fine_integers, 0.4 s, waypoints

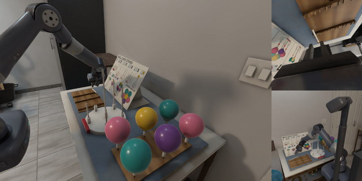R 557 342 934, 0 56 -83, -100 1 1, 26. Base. Camera 321 -549 1340, 50 74 -45, 84 -54 5
55664,34234,93413,-18722,18903,5857,2560,0,0,0

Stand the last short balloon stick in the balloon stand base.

55771,34883,92473,-18637,18861,5890,2560,21,-3,6
